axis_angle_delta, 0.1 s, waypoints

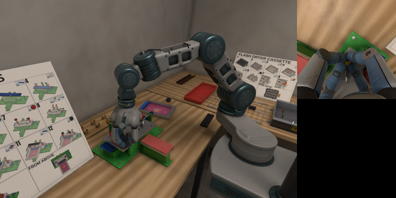R 450 260 90, 0 0 -100, 98 -21 0, 9, tips 0 -12 156, 14 0 157, 0 16 157, -14 0 156. Base. Camera 78 683 551, 50 -75 -44, -82 -57 5

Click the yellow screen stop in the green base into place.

position: 0.1 0.1 -0.1; rotation: -0.76 0.44 0.47 0.6; gripper: 0.0; thumb: 0.0 0.7 -0.4; index: -1.2 0.0 -0.6; middle: 0.0 -1.2 -0.6; ring: 1.1 0.0 -0.6
base: 0.0 0.0 0.0
